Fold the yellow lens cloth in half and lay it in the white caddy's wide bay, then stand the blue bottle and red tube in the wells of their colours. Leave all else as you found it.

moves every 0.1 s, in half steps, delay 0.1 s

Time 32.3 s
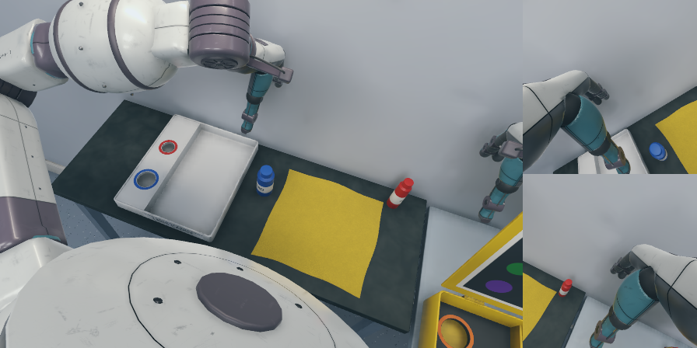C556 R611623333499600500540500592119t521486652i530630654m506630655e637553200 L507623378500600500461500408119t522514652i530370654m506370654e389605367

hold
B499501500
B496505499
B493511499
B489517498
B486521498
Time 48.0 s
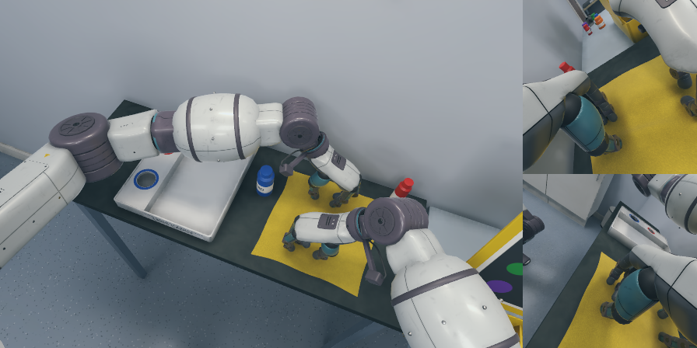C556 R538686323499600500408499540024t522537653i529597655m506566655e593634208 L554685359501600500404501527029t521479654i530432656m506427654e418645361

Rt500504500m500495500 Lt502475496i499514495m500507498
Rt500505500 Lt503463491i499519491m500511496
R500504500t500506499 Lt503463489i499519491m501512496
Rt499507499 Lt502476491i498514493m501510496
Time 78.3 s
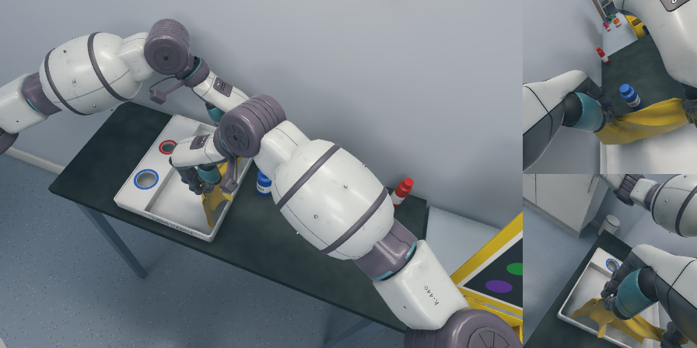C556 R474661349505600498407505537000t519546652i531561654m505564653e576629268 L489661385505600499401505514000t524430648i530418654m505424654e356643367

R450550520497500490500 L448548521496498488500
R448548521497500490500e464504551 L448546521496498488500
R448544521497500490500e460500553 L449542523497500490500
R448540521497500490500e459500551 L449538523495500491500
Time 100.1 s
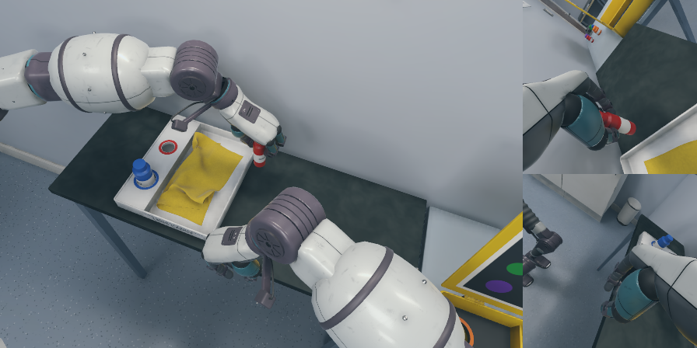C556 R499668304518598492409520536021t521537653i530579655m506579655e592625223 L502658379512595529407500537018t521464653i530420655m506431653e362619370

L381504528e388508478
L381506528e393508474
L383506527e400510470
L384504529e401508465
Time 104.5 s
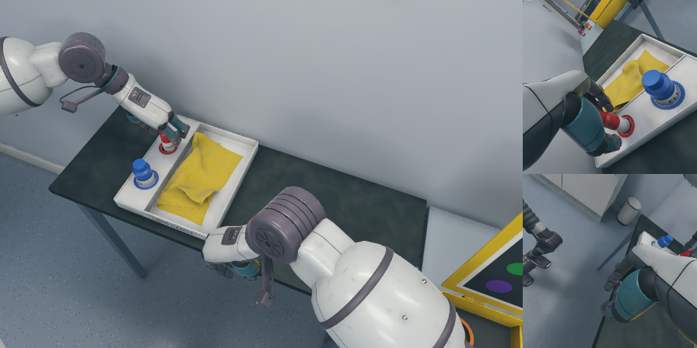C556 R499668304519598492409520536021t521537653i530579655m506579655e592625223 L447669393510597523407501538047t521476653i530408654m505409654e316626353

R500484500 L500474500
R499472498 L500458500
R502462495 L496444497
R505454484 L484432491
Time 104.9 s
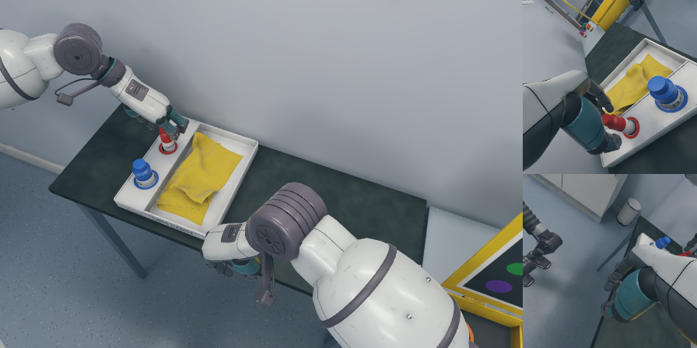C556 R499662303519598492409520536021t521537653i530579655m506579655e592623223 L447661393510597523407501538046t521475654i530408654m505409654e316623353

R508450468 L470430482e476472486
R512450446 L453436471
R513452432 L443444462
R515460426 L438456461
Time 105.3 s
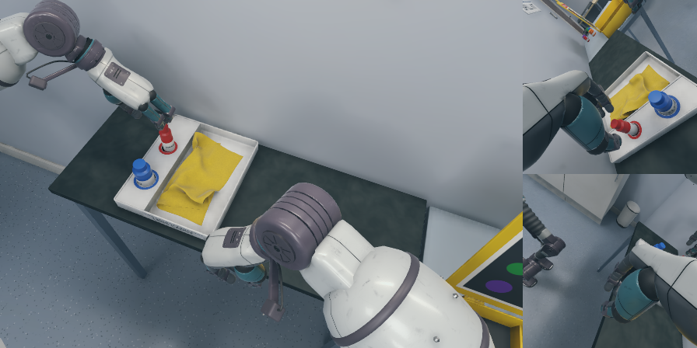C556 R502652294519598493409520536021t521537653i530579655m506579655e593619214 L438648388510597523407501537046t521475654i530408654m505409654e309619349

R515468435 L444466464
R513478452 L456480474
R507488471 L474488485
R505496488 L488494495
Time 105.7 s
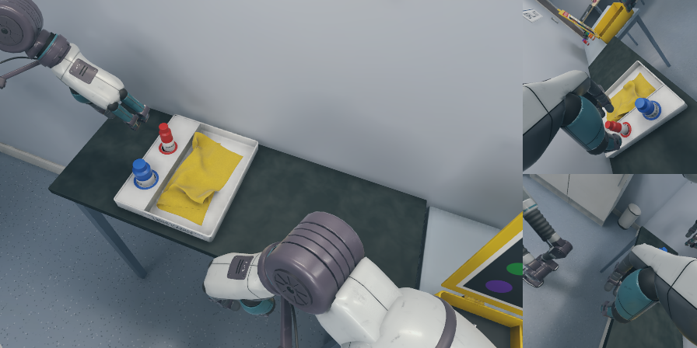C556 R504647283519598493409520536021t521537653i530579655m506579655e594617202 L429643382511597523407501537046t521475654i530409654m505409654e301618342

hold
R500500500
hold
R496500502t500497500i500502500m500502500
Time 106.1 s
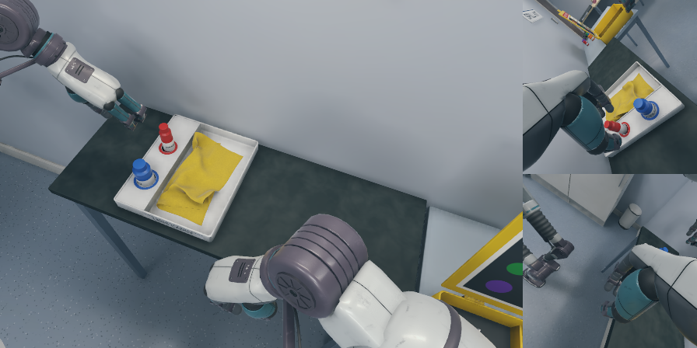C556 R504647283519598492409520536021t521537653i530579655m506579655e594617202 L429642382510597523407501538046t521475654i530408654m505409654e301618342

R491502512t500494500i500506500m500506500e501494518 L503502501498500501500
R480504527501500502500t500491500i500509500m500509500e499492537 L506504503
R466506546502500504500t500489500i500511500m500511500 L511508508496500502500e509496509
R452508562502500504500t500489500i500511500m500511500 L512510509495500503500
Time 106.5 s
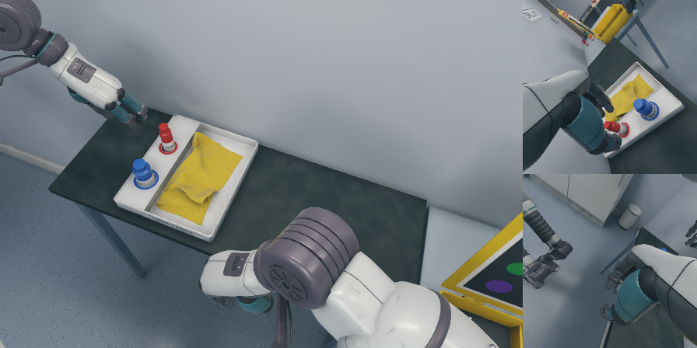C556 R500648288517598493409519536038t521529653i530588655m506588655e594616209 L430643382510597521407501537046t521475654i530408654m505409654e302618344

R440510578503500505500t500490500i500510500m500510500 L516510512495500503500
R431510587503500505500 L518512513492500502500
R426512590504500507500e478504619 L518512513492500502500
R427512592504500507500e470502616 L520512512493500504500
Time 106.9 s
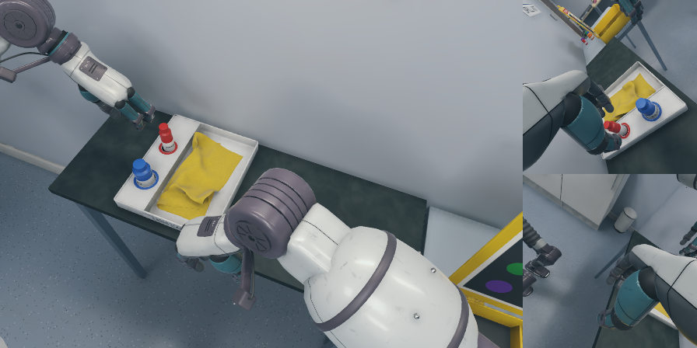C556 R486650304514599493408516536058t521519653i530597655m506597655e590618234 L433645384508598516407501537046t521475654i530409654m505409654e307618347

R428510591506500506500e466502609 L519512510495500503500
R428510591506500506500e460508608 L519512510495500503500
R427510592506500506500e457508602 L518512513493500504500
R427510592504500507500e455510597 L518512513493500504500
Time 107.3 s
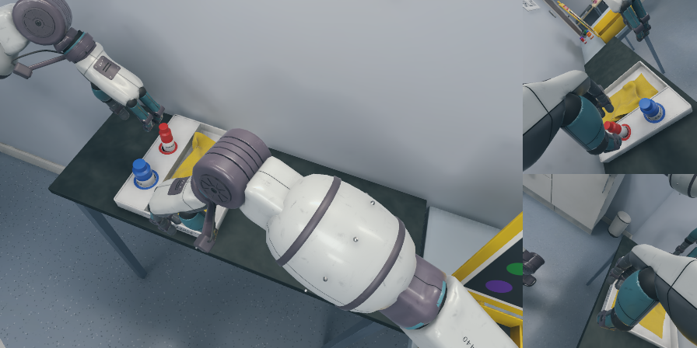C556 R471652323510599495408512537058t521519653i530597655m506598655e582618257 L437648387505599512407500538046t521475654i530408654m505409654e312618351

R427510592505502509500e453510589 L518512513492500502500
R428510591507502508500e450510584 L517510511492500502500
R428510589506500506500e445510584 L518508513495500503500
R428508589506500506500e440510582 L520508512495500503500
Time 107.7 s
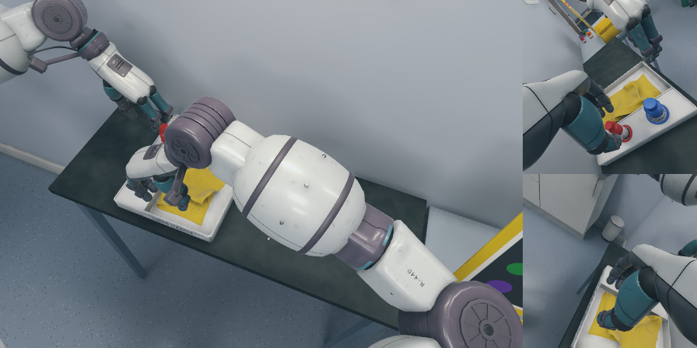C556 R456654341506600496407507537058t521519653i530597655m506598655e571620276 L441650389503600506407501538046t521475654i530408654m505409654e317618354

R427508592506500506500e436512580 L518510513493500504500
R430508590506500506500e437510573 L517508511493500504500
R436508580506500506500e444510560 L516510509495500503500
R449506566 L514506509496500502500
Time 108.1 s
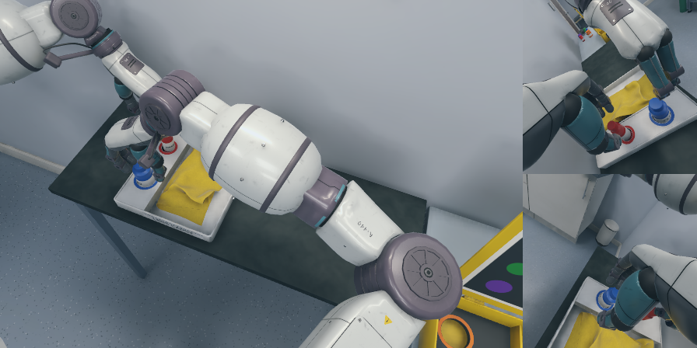C556 R442656359502600498407503537058t521519653i530597655m506598655e558622291 L444652391501600501407500538046t521475654i530408654m505409654e323619357

R464504547505500504500 L510504506
R478504530 L506504503498498501500
hold
hold
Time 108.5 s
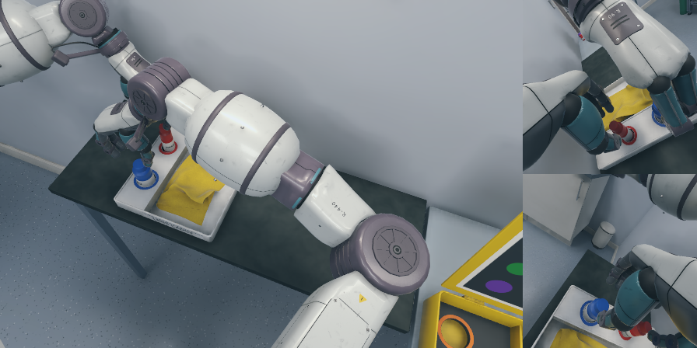C556 R436657366500600499407501537058t521519653i530597655m506598655e552623296 L445653392500600500407500537046t521475654i530408654m505409654e325619358

hold
hold
R502504499 L504506503
R504512498 L509512504
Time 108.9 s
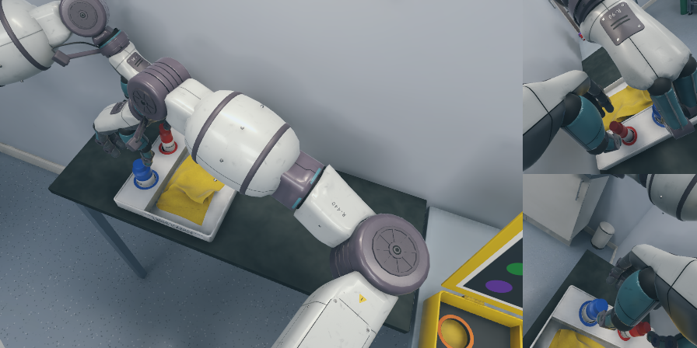C556 R436657366500600500407500537058t521519653i530597655m506598655e553623296 L446653392500600500407500537046t521475654i530409654m505409654e325619358

R506528494 L511526503
R506542494t500504500i500498500m500498500 L511540503t500497500i500501500m500502500
R505558497t500507500i500495500m500495500e509526491 L505556502t500494500i500504500m500505500
R502564499m500495500 L501562502t500494500
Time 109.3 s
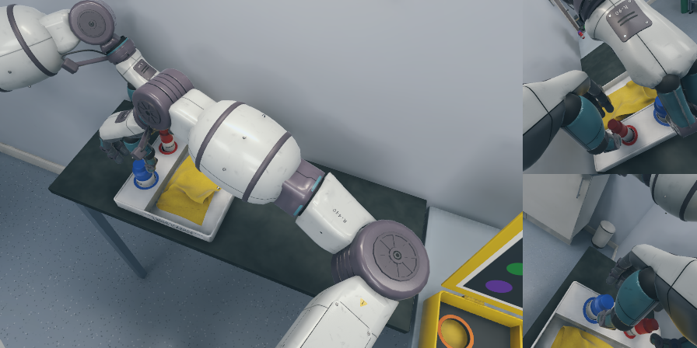C556 R437665365500600500407500537053t521522653i530596655m506596655e554627294 L448660393500600500407500537042t521473654i530410654m505411654e326622359

R500556500t500505500i500495500m500495500 L498554501t500495500i500504500m500505500
R500540500t500504500i500495500m500495500 L500538500t500495500i500504500m500505500
R500522500t500504500i500495500m500495500 L500520500t500495500i500504500m500505500
Rt500504500i500495500m500495500 Lt500495500i500504500m500505500
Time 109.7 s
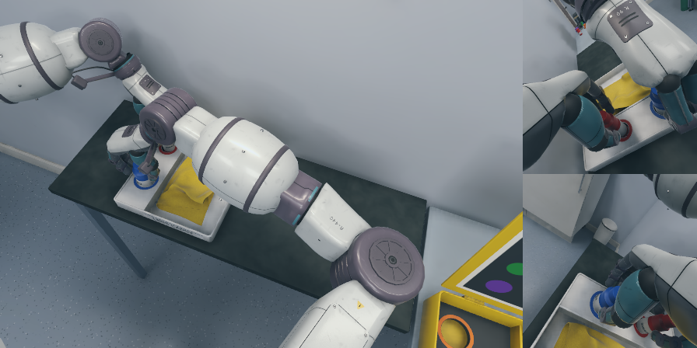C556 R437674365500600500407500537041t521527653i530589655m506589655e554632293 L448669393500600500407500537030t521466654i530415654m506417654e326626358

Rt500498500i500495500m500495500 L500500500t500495500i500504500m500505500
Ri500495500m500495500 Lt500495500i500504500m500505500
Ri500495500m500499500 Lt500500499i500499500m500505500
Ri500495500 Lt500500499i500499500m500502500
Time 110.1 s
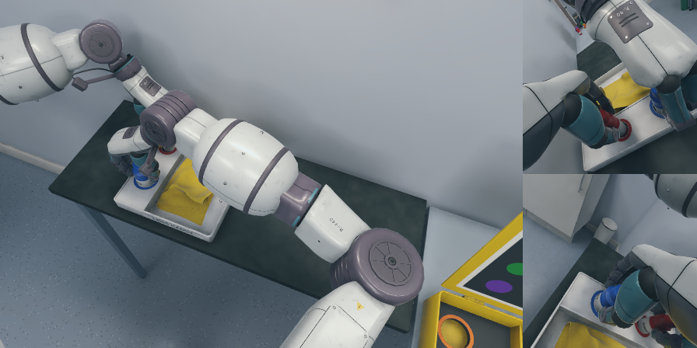C556 R437674365500600500407500537038t521525654i530583655m506584655e554632293 L448669393500600500407500537023t521464654i530417655m505422655e326626358

Ri500498500 Lt500491498i500504499m500501499
Rt500507499i500498499m500497499 Lt501484496i500509498m501503498
Rt501511499i500496499m500495499 Lt501488498i500507499m500502499
Lt501488497i500508498m500504498
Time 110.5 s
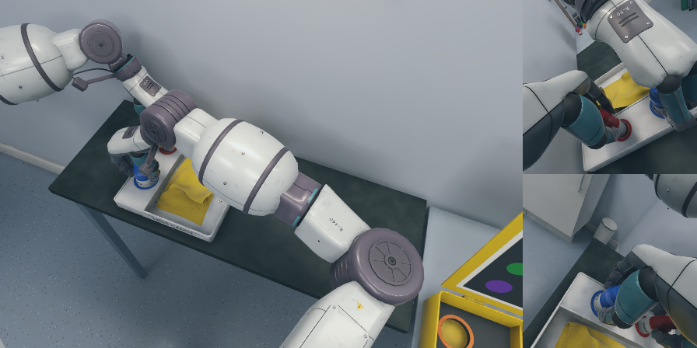C556 R437674365500600500407500537035t521527653i530582655m506584654e554632293 L448669393500600500407500537021t521461653i530418655m506422654e326626358

Rt501510498i500494498m500496499 Lt501488497i500509498m500505498
Rt500511498i499492498 Lt501487496
Rt500512497m500495498 L500498500
R500492500 L500492500t501486496
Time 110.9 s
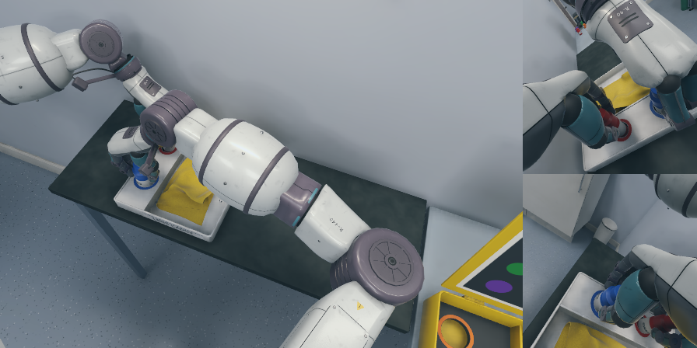C556 R437674365500600500407500537034t521528653i530582654m506583654e554632293 L448669393500600500407500537020t521461653i531418655m505423654e326626358

R500482500i500492498 L500482500i499510497e497486499
R500466500 L500468500
R500454500 L500454500
R494448501t501513498e497468506 L495450503t502485496
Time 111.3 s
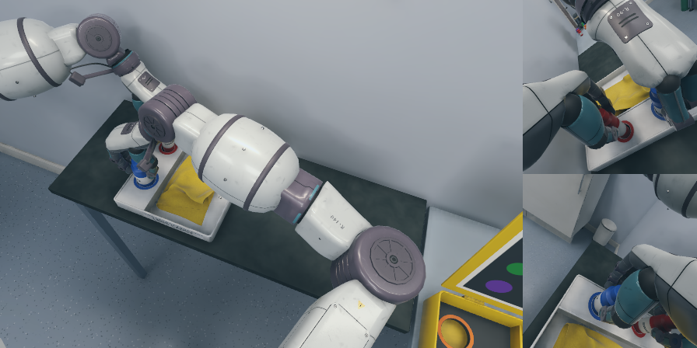C556 R437668365500600500407500537034t521528653i530582654m506583654e554630294 L448663393500600500407500537020t521461653i530418654m505423654e326623359

R484452504t501515497i500490497m501495498e489466513 L486452508
R461464512t501517496i500489497m501494498e471472527 L466464521i499511497m501505498
R437478518e452482542 L445478532
R418494524t501518496e438488549 L428494543t502484495
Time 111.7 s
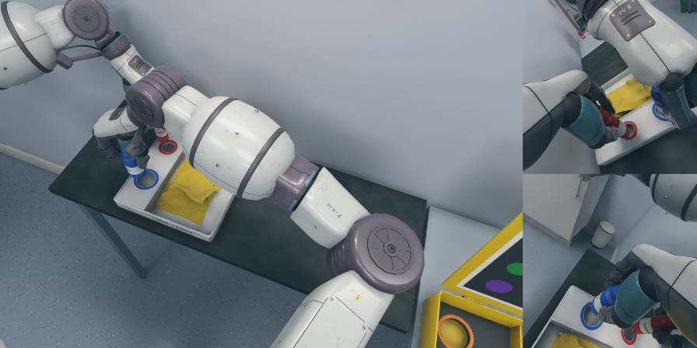C556 R430660367500600500407500537033t521528653i530581654m506583654e549624299 L442656396500600500407500537020t521461653i530418654m506423654e323621357

R412506527e432494550 L423506546
R424520523e439504542 L433520541t502483495i500512497
R441532518e454514529 L450534529
R465544512e475522513 L472546520
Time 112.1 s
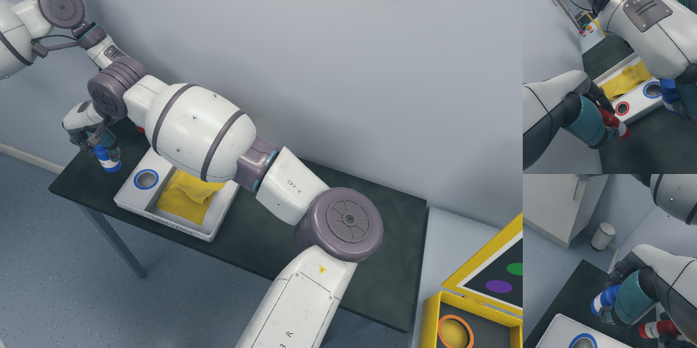C556 R414664372501600499407501537033t521529653i531581654m506583654e536624308 L427659404501600500407501537020t521461653i530418654m506423654e317622354

R484554504e488526507 L487552509
R496552500 L495550503
R498540501 L498540501
R501524502 L500524500
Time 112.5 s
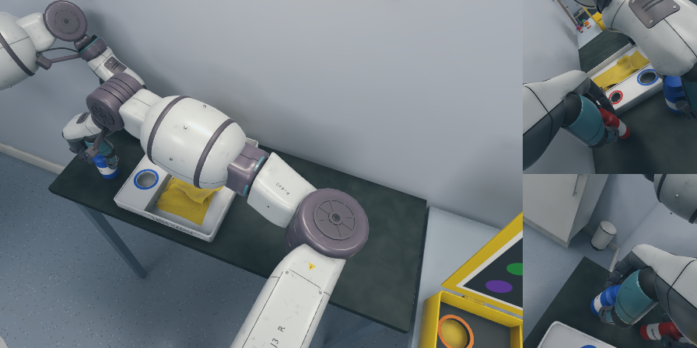C556 R412673373500600500407500537033t521529653i531581654m506583654e535629308 L426669406500600500407500537020t521461653i531418655m506423654e316626353

R502514499 L501514497
hold
L500500500
hold
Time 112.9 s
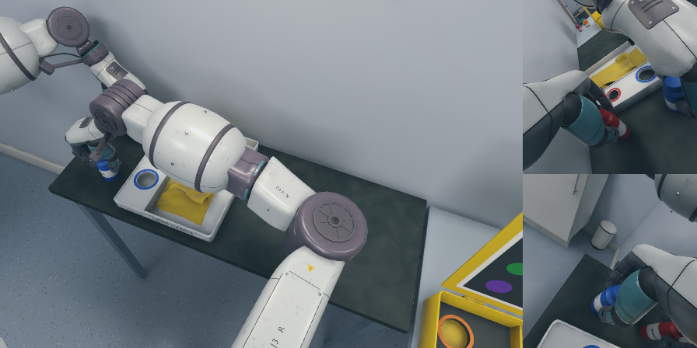C556 R412675372500600500407500537033t521529653i531581654m506583654e535631308 L426671406500600500407500537020t521461653i531418655m506423654e315627353

hold
Rt501513498i499492498m500495499 Lt502487497i499509498m500504499
Rt500504499i500497499m500498499 Lt501496499i500503499m500501499
Rt500499500i500501500m500501500 Lt500501500i500499500m500499500
hold
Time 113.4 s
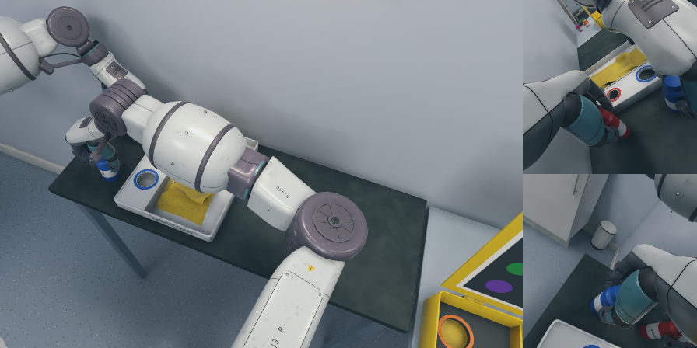C556 R412675373500600500407500537035t521527653i531582654m506584654e535631308 L426671406500600500407500537022t522462653i531417655m506422654e316627353

Ri500501500m500501500 Lt500501500i500499500m500499500
Rt500499500i500501500m500501500 Li500499500m500499500
Rt500497500i500503500m500503500 Lt500503500i500497500m500497500
Rt500496500i500504500m500504500 Lt500504500i500496500m500495500
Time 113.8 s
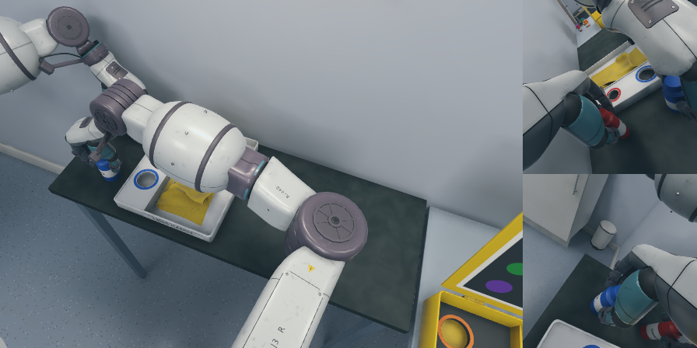C556 R412675373500600500407500537039t521526653i531584654m506586654e535631308 L426671406500600500407500537025t522464653i531415655m506420654e316627353

Ri500503500 Lt500503500i500497500m500496500
Rt500499500i500504500m500503500 Lt500503500i499500500m500497500
Rt500501500i499504500m500502500 Lt500503500i499501500m500498500
Rt500498500i499507500m500505500 Lt500506500i499497500m500495500
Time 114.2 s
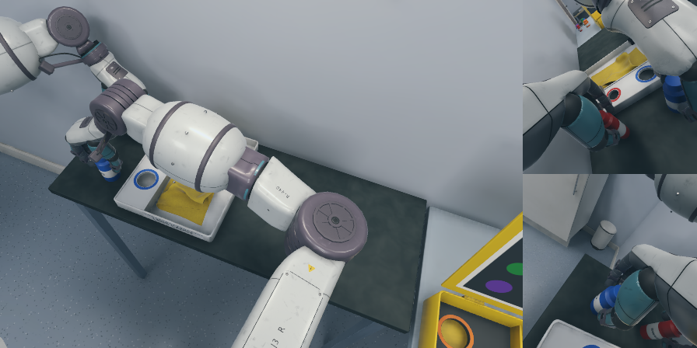C556 R412675373500600500407500537046t521523653i530589654m506590654e535631308 L426671406500600500407500537033t521468653i530413655m506416654e316627353

Rt500495500i499508500m500508500 Lt500508500i500494500m500493500
Rt500495500 Lt500506500i500495500
Li500499500
hold
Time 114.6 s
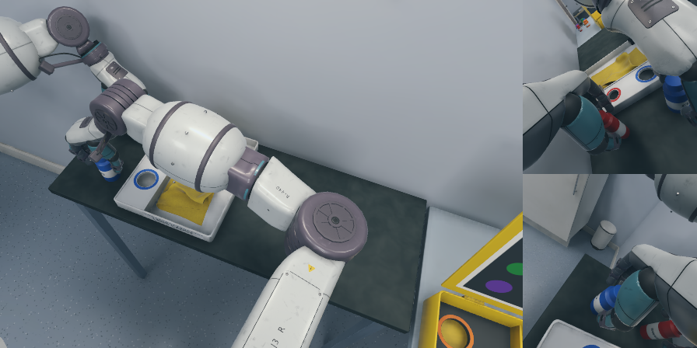C556 R412675373500600500407500537058t521519653i530597654m506598655e535631308 L426671406500600500407500537045t521475653i530409655m506409654e316627353

hold
R500490500 L500490500e500490500
R500478500 L500478500e500488500
R500456500 L500458500e500482500
R501442497 L501446497e504484503
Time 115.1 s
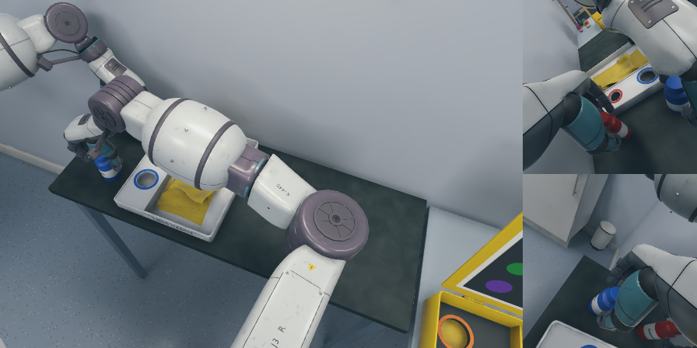C556 R412671373500600500407500537058t521519653i530597654m506598655e535628308 L426667406500600500407500537045t521475653i530409655m506409654e316624353

R508428493 L510432497e511476508
R520430487t500504500i500499500m500498500 L520434494500498500500t500497500i500502500m500501500e514476509
R540442476t500507500i500495500m500495500 L536446492500492500500t500494500i500505500m500504500
R561458465i500492500m500491500 L553462485500488500500i500505500
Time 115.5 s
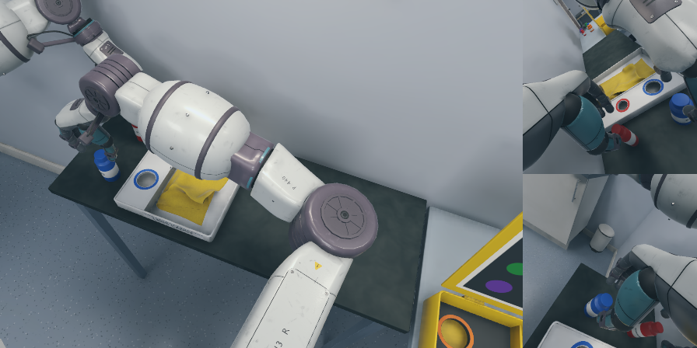C556 R416657370500600500407500537054t521522653i529596654m506596655e538621306 L429654405500600500406500535041t521472653i530411655m506410654e318620355

R578478451t500505500i500495500m500495500e571496450 L571482480500486500500t500495500i500505500m500504500
R590488444t500503500i500495500m500495500e582500438 L583494478500484500500t500496500i500505500m500504500
R597494439t500503500i500497500m500497500e583504430 L587502476500482500500t500496500i500505500m500504500
R598498438t500499500i501500500m500499500e582508424 L587504476500482500500t500496500i500506500m500504500
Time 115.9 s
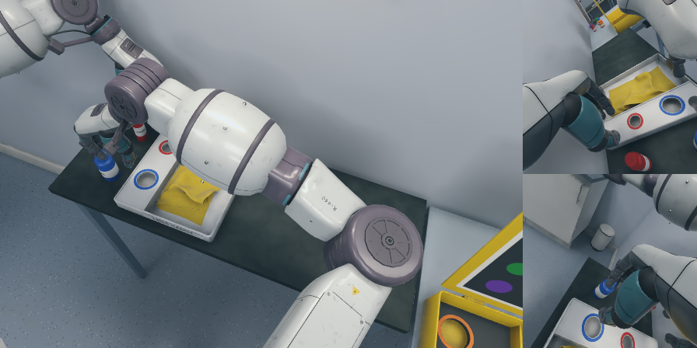C556 R434654359500600501407500537041t521527653i529588654m506589655e554621294 L445651401500600500403500524030t521467653i530417655m506416654e326619359

R599500440t500504500i500497500m500498500e579512419 L582510476501480497500t500496500i500506500m500504500
R599502440t500501500i500499500e576510414 L577520479503480496500t500496500i500506500m500504500
R598506441t500502500m500499500e573510408 L574528481504478495500t500496500i500506500m500504500
R599510440t501508498i500495499m500497499e569512404 L571536484506476494500t500496500i500506500m500504500
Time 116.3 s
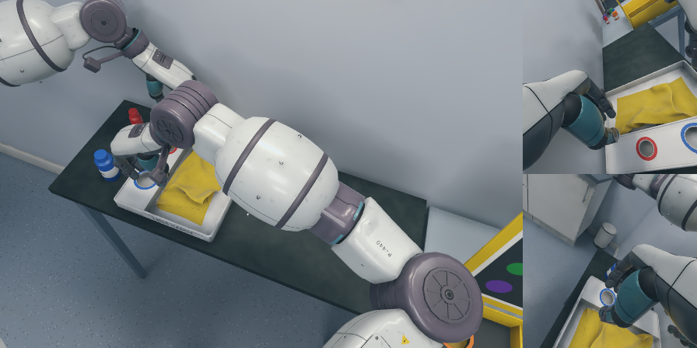C556 R454654347500600501407499537038t521529653i530587654m506587654e570623277 L462655397501600501400500510019t522462653i530425655m506420654e333618362

R599510440t500501500i500500501m499500500e561514403 L570540483506474494500t500496500i500506500m500504500
R599510440i500501500m500501500e559514398 L568542484506474494500t500496500i500506500m500504500
R598510441m500501500e551512397 L568544484506474494500t500496500i500506500m500505500
R600510441e549510389 L567544485509474495500t500495500i500506499m500505500
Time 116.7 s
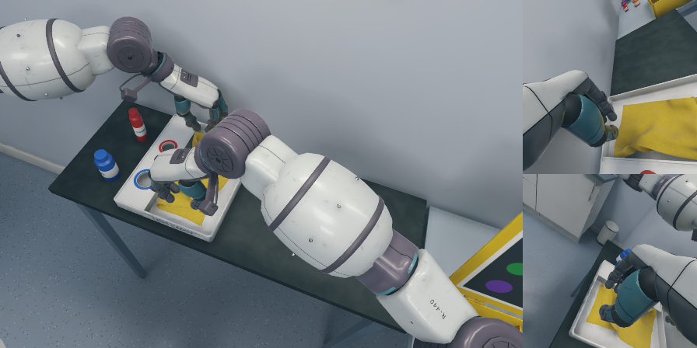C556 R474656335500600501407499537036t521530653i530587654m506587654e583626256 L476663394503600505400503491009t522457653i530432655m506425654e340619364

R600510441t500499500e542508389 L560546486507474496500t500495500m500505500
R598510441e536506390 L551550489504476495500t500495500i500502500m500505500
R587508446e527504402 L536550494503480496500t499495500m500505500
R574508456e520502414 L523546497503484496500t499495500m500505500
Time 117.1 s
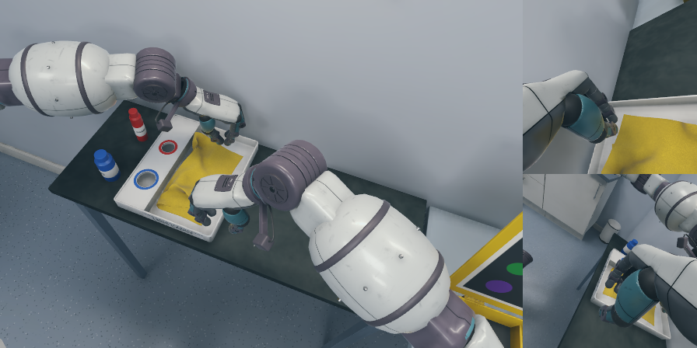C556 R494657323500600501407499537037t521529653i530587654m506587654e590627233 L487673392504600508403506475000t522452654i530435655m506432654e347621367

R554506469 L512534498501488497500t500498499i500502499m500501500
R536506478 L504526500502494499500t501492497i500506498m500502499
R518502491 L501512502t501488496i500509497m500503499
Lt501492498i500505498m500502499
